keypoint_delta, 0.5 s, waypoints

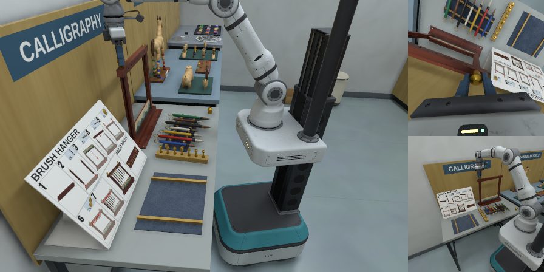R -302 306 942, 0 100 0, 37 0 -93, 29. Base. Camera 687, 1 56 83, 100 -2 0

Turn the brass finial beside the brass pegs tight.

R500499500487499511511499489 B500500500
